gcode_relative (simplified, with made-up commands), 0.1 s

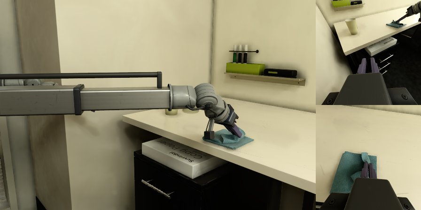R 919 -646 772, 77 3 -64, 4 -100 0, 3. L 641 -145 814, 78 -41 -47, -47 -88 0, 13. Camera 149 -1140 1068, 63 74 -22, 76 -65 0

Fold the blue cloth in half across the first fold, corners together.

T1 G91 G1 X-1.7 Y-1.1 Z0.1 A0.0 B0.0 C0.0 S5.2
